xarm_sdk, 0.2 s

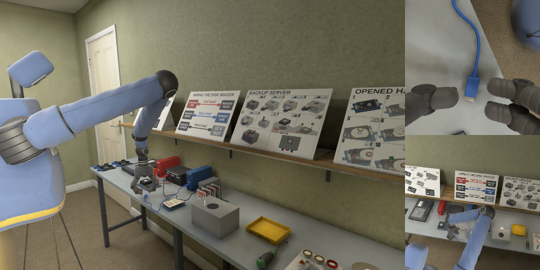R 574 98 30, 1 3 -100, -96 26 0, 30, tips 0 -27 159, 15 25 160, -15 25 160. Base. Camera 244 -1241 621, 47 86 -18, 88 -48 -3
arm.set_servo_cartesian([574.3, 97.9, 30.3, 179.9, 2.0, -105.3])
arm.set_gripper_position(165)
arm.move_thumb(0.0, -26.9, 158.6)
arm.move_index(15.2, 25.2, 160.1)
arm.move_middle(-15.2, 25.2, 159.9)
base.move(0.0, 0.0, 0.0)

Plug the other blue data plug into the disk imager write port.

arm.set_servo_cartesian([574.6, 96.4, 12.9, 180.0, 2.1, -105.3])
arm.move_thumb(0.0, -27.2, 159.2)
arm.move_index(15.2, 25.8, 159.9)
arm.move_middle(-15.2, 25.4, 159.9)
base.move(0.2, 0.1, 0.0)
